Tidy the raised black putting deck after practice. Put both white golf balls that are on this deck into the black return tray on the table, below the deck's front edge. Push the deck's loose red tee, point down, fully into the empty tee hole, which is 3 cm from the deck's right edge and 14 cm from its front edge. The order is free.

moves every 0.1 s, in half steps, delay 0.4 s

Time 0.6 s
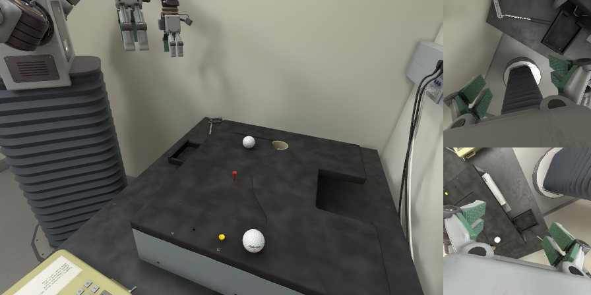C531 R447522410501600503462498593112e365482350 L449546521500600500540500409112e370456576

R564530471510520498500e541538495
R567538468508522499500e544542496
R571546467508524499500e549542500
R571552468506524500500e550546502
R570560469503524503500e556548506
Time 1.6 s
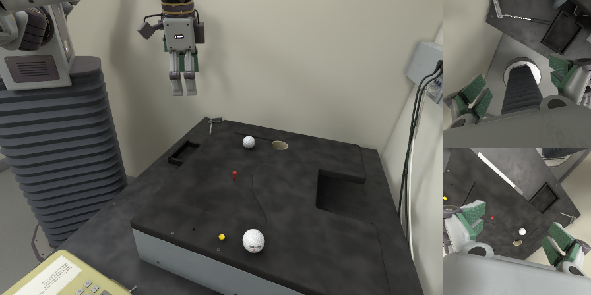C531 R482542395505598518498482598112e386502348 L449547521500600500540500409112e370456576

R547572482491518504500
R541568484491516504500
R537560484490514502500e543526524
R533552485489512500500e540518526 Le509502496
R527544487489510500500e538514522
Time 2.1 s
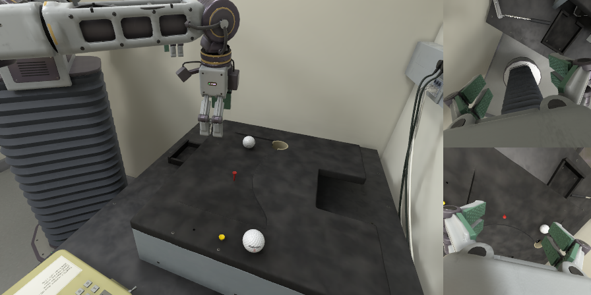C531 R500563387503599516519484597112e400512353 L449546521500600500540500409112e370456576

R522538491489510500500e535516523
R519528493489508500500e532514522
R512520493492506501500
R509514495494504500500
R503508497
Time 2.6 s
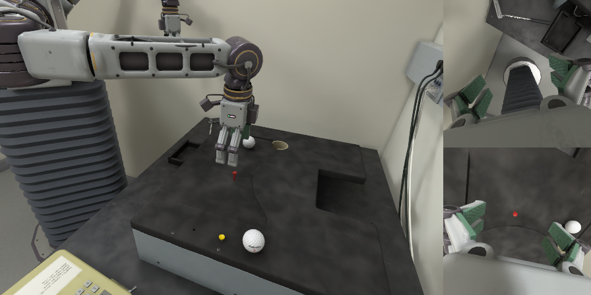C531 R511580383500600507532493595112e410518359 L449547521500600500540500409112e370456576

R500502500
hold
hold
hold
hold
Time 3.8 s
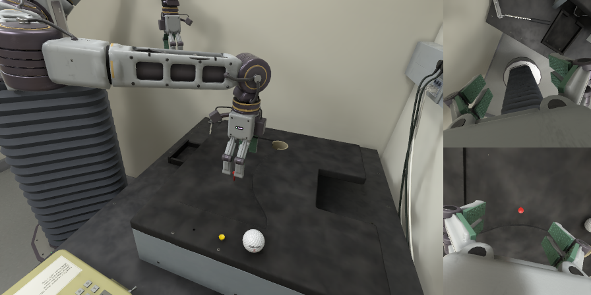C531 R515587381500600500537500593112e415520362 L449547521500600500540500409112e370456576

R499502503500500500460
R500510504500500500460
R500520504499500498460
R501524504499500498460
R499522503500500500474
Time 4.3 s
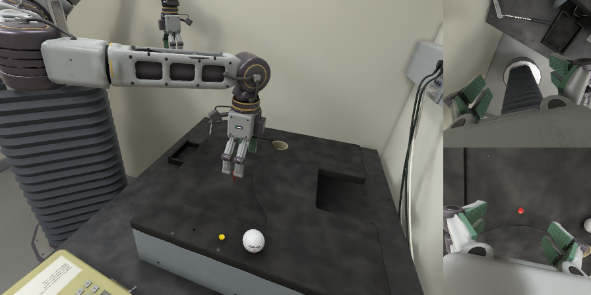C531 R515586381500600500537500593104e415520362 L449546521500600500540500409112e370456576

R496518501
R498512501
R498504501
hold
R496496501
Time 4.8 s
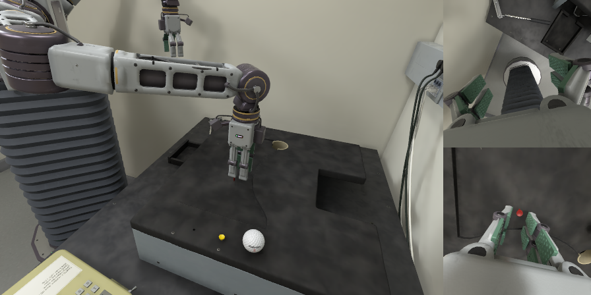C531 R515593382500600500537500593030e416522363 L449547521500600500540500409112e370456576

hold
hold
R496496501500500500470
hold
hold
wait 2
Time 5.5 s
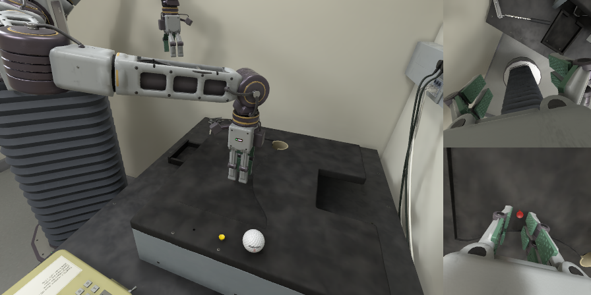C531 R515595382500600500537500593030e416522364 L449546521500600500540500409112e370456576

hold
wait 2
R498484501
R495468498
R486454480
R475450456
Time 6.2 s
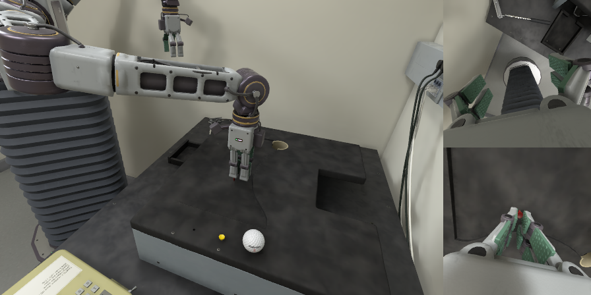C531 R515595382500600500537500593011e416522364 L449546521500600500540500409112e370456576

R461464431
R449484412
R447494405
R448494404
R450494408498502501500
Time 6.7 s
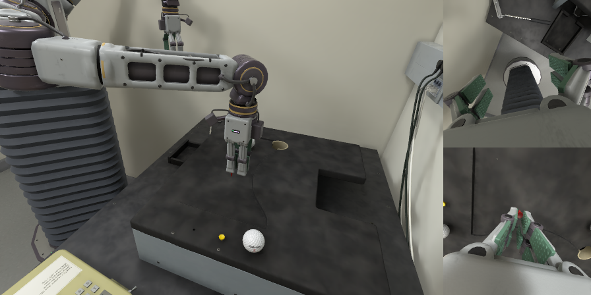C531 R512586375500600500537500593011e412520360 L449547521500600500540500409112e370456576

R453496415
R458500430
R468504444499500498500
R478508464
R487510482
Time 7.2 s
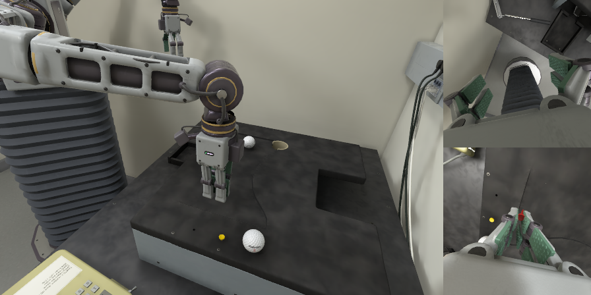C531 R498585349500600500537500593008e399513352 L449546521500600500540500409112e370456576

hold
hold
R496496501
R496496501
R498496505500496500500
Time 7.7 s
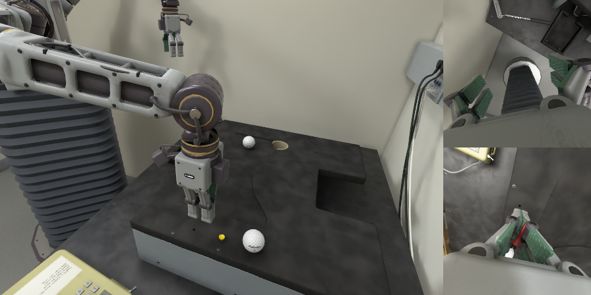C531 R492588338500600500537500593000e393511350 L449546521500600500540500409112e370456576

R500498511500492500500
R504500522500484500500
R506502532500474500500
R506502538500468500500
R508502542500466500500
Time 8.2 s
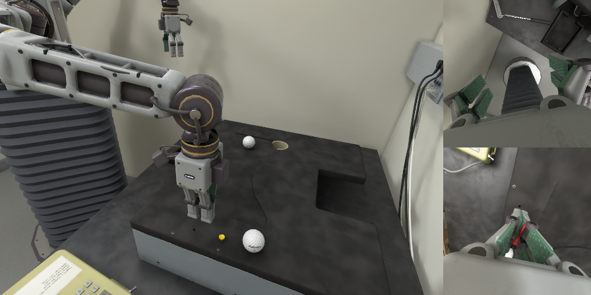C531 R492588338500600500535500594000e393511350 L449546521500600500540500409112e370456576

R509502541500466500500
R509502541500466500500
R509502541502466499500
R508504544502464499500
R508504544500464500500
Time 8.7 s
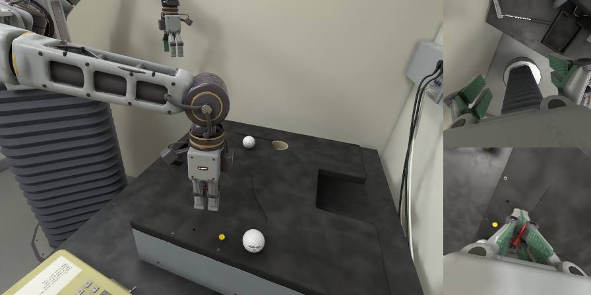C531 R495590348500600500509500600000e395512351 L449547521500600500540500409112e370456576

R509502541500466500500
R509504541500466500500
R508506542500466500500
R507508540500468500500
R507512534500472500500
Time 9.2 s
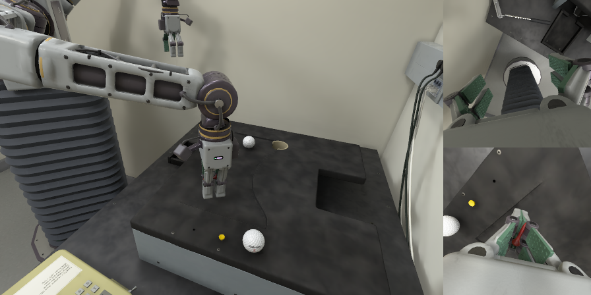C531 R498592359500600500475500597000e398513352 L449546521500600500540500409112e370456576

R506518528500478500500
R503522520500482500500
R501520513
R498514507499496498500
R496506501
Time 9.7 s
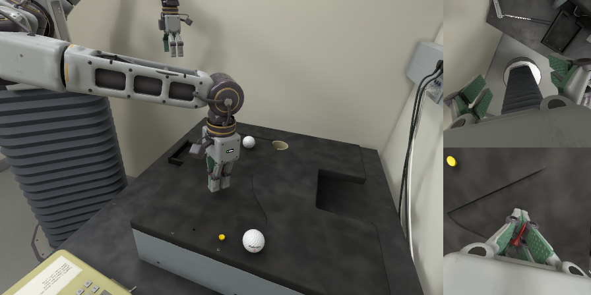C531 R501596370500600500448500585000e402516354 L449546521500600500540500409112e370456576

hold
hold
hold
R496496501500500500524
hold
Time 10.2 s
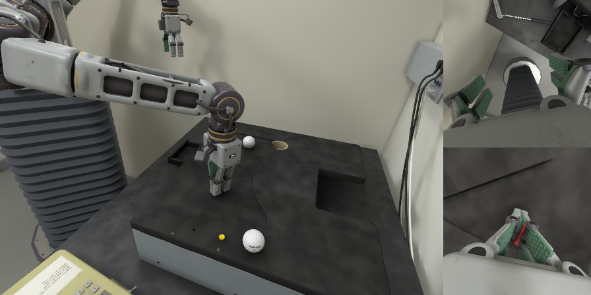C531 R502600372500600500442501581000e404518355 L449546521500600500540500409112e370456576

hold
R498496501
hold
hold
hold
hold
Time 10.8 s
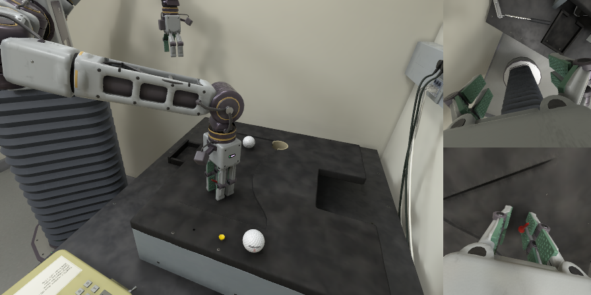C531 R502600372500600500442500581030e404517355 L449546521500600500540500409112e370456576

hold
R496486501
R496474501
R496470506500506500500
R495472515500514500500
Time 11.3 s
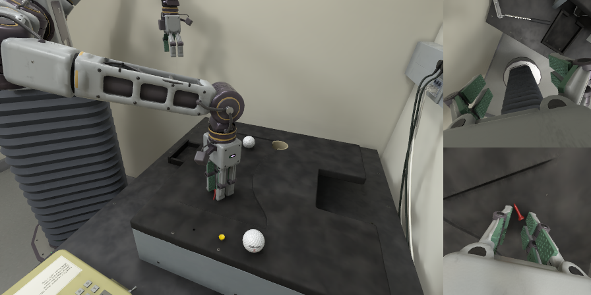C531 R502600372500600500442500581030e404518355 L449546521500600500540500409112e370456576

R494478524500524500500
R493486526500536500500
R492492518500552500500
R496496506500566500500
R498496501500574500500
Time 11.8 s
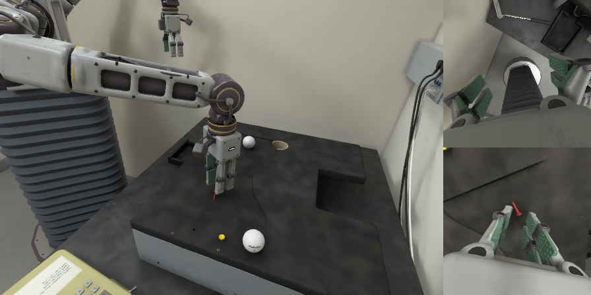C531 R502595373500600500446500584030e403517355 L449546521500600500540500409112e370456576

R496496501500580500500
R496496501500582500500
R496496501500580500500
R498496501497580499500
R498496501497580499500
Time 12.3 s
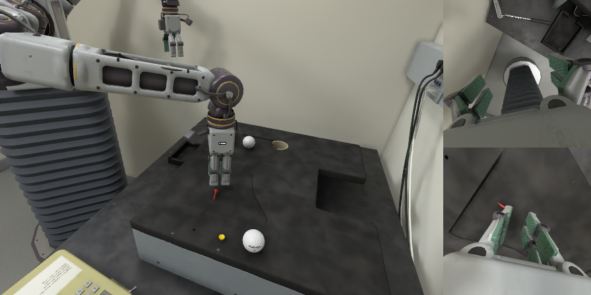C531 R501594377500600500497500600030e403516355 L449546521500600500540500409112e370456576

R496496501500580500500
R496496501500582500500
R498496501500582500500
R498496501499580498500
R496496501499576498500
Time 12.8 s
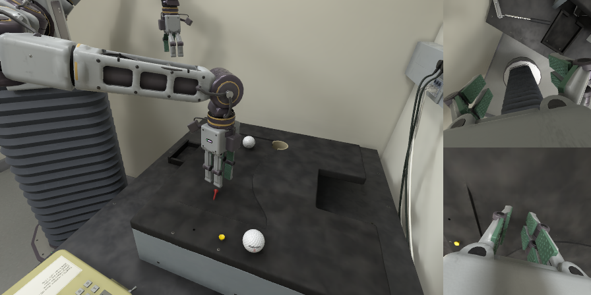C531 R501594377500600499568501573030e404516355 L449546521500600500540500409112e370456576

R496496501500572500500
R496494501500556500500
R498496501500536500500
R498504501500518500500
R496512501
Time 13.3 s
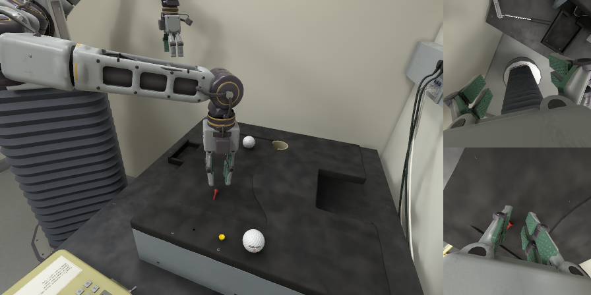C531 R501594377500600500600500505030e403516355 L449546521500600500540500409112e370456576

R496518501
R496518501499498498500
R496512501
R496504500
R498500501
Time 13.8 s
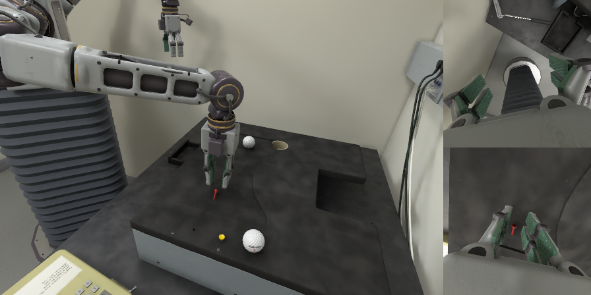C531 R501596377499600501597501474030e404517355 L449546521500600500540500409112e370456576

R498498501
hold
hold
hold
R496500500
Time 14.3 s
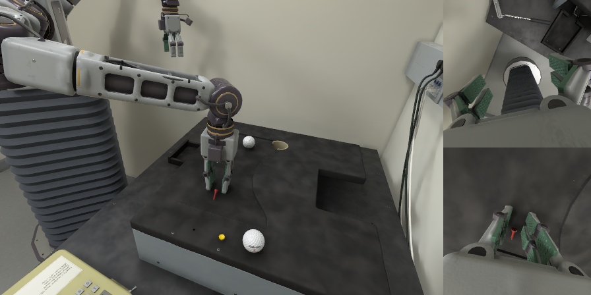C531 R501600377500600500597500475030e404517355 L449546521500600500540500409112e370456576

hold
R496500500
R496500500
R496502500
hold
R496496501
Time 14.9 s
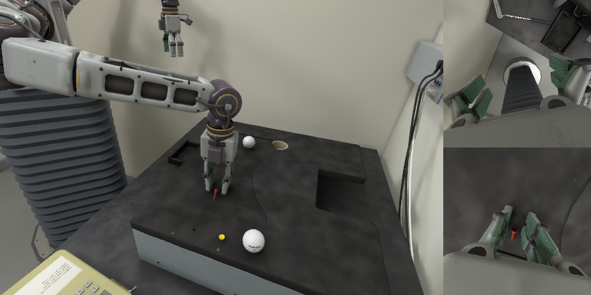C531 R501600376500600500597500475030e404517355 L449546521500600500540500409112e370456576

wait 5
R496494501
hold
R498494501
hold
hold
hold
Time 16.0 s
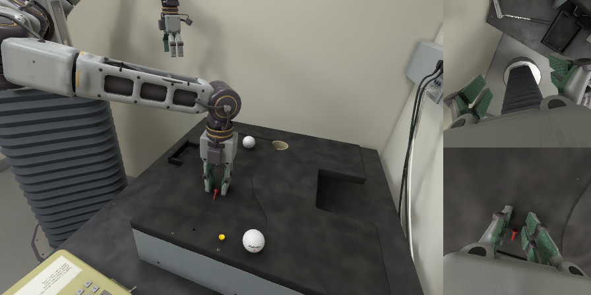C531 R500601376500600500597500475030e404517355 L449547521500600500540500409112e370456576

R496496501500500500479
hold
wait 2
R498496501500500500496
hold
hold
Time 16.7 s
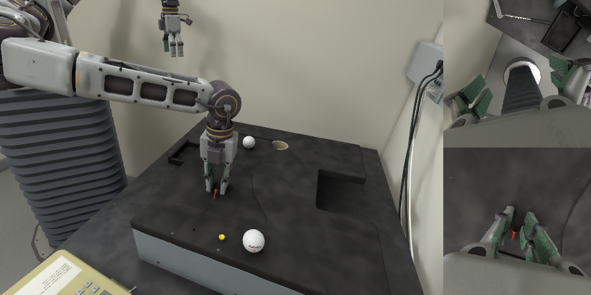C531 R500601376500600500597500475017e404517355 L449546521500600500540500409112e370456576

hold
R496482501
R496466501
R497444499499502498500
R496430495499504498500
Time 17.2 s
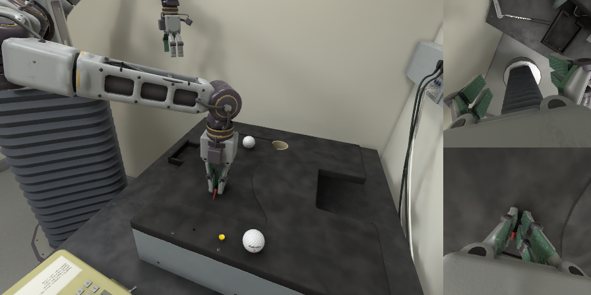C531 R500601376500600500597501475011e404517355 L449546521500600500540500409112e370456576

R489428483500512500500
R482440470500522500500
R478464459502530499500
R478484453504534499500
R478492453507532497500
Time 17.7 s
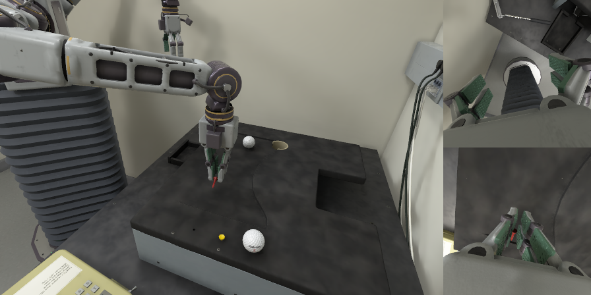C531 R500588375501600500596499473011e402515354 L449546521500600500540500409112e370456576

R477494457509530495500
R479494461512530491500
R481492462515528488500
R483492466517524483500
R485492472518522480500
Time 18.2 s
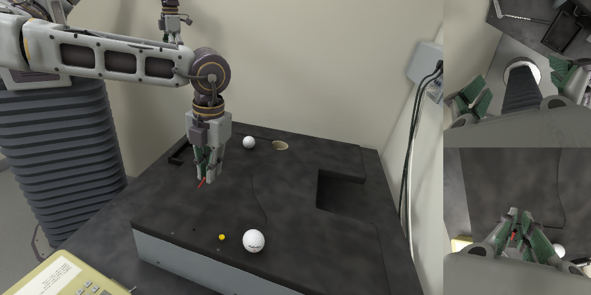C531 R495582363503600504584500446011e394509350 L449547521500600500540500409112e370456576

R486492475520518480500
R487494477519516478500
R490494480519516476500
R491494482520514475500
R491492482520512473500e459514492
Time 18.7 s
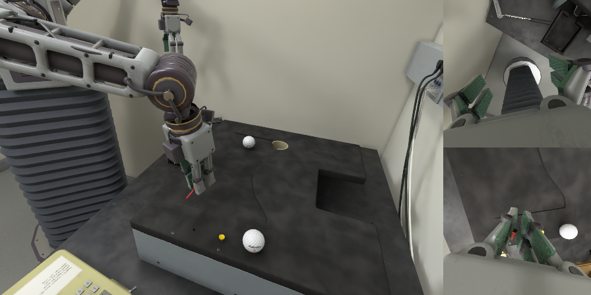C531 R491581354519597517569499427011e382502347 L449546521500600500540500409112e370456576

R490492485518512474500
R491494486518512474500
R491496486518512474500
R492494486517510472500
R493492488516508470500
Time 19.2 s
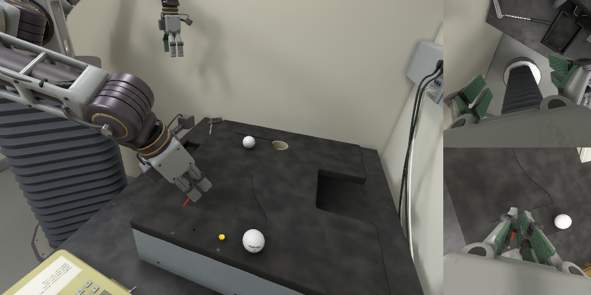C531 R489581348544585530558499418011e369501345 L449546521500600500540500409112e370456576

R492494490516506470500
R492494490515506471500
R494494490514508469500
R495496491515508471500
R493498492515506471500
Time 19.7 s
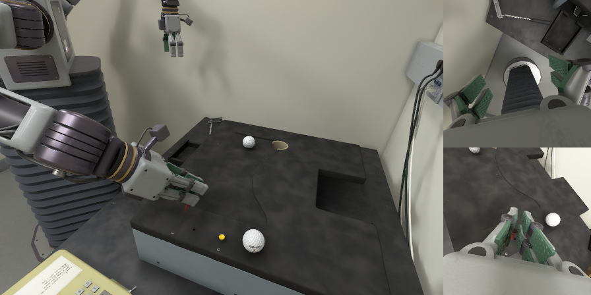C531 R487580344567564538549499413011e356508344 L449546521500600500540500409112e370456576

R493500492515506471500e478574515
R493506494515508473500e484576519
R495510493514508475500e488582524
R496512495517504483500e499576524
R495518498519502493500e508562521
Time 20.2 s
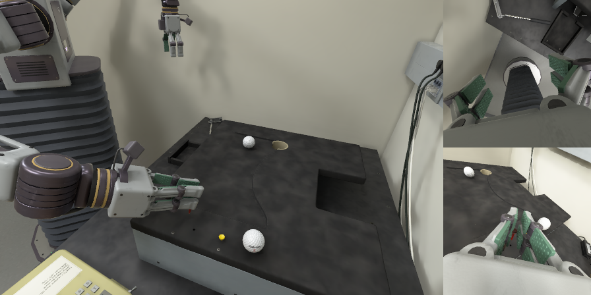C531 R486580341584537540543499410011e345528346 L449546521500600500540500409112e370456576

R496516500515500499500e508544516
R496512501508500499500e509530512
R496506501504500500500e508516505
Re507506502
hold
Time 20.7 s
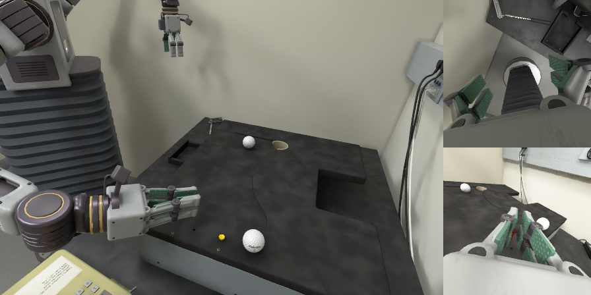C531 R486584340590517540539507408011e342548352 L449546521500600500540500409112e370457576

R498494501
hold
R498498501499500498500
R499502498497500499500
R500504496496500500500e509518507
R500502496495500498500e510524509
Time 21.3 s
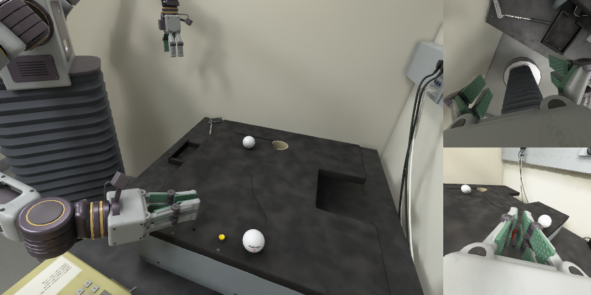C531 R486586339590516540539509409011e342552354 L449546521500600500540500409112e370456576

R499502498e507520508
R497502499e509518507
R497502499e507516508
R498504501e507514508
R496506501
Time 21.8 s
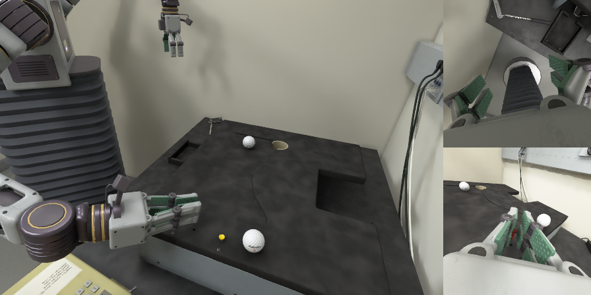C531 R486587338590516540539506408011e343555356 L449547521500600500540500409112e370457576

R496502501
R498500501
R499500503
R497500503
R496500501
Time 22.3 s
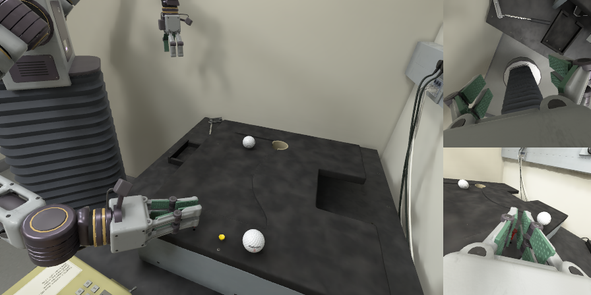C531 R486589338590516540539506408011e344559358 L449546521500600500540500409112e370456576

R496500501
R498502501
R498502501
R498500501
R496502501
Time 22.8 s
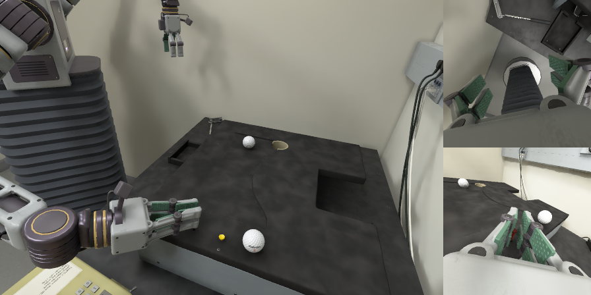C531 R486591338590516540539506408011e344559358 L449547521500600500540500409112e370456576

R496504501
R496506501
R498506501
R498506501
R498506501
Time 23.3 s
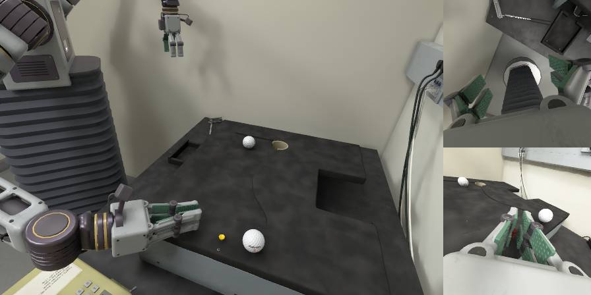C531 R486592338590516540539506408011e345560358 L449546521500600500540500409112e370456576

R496508501
R496508501
R498506501
R498506501
hold
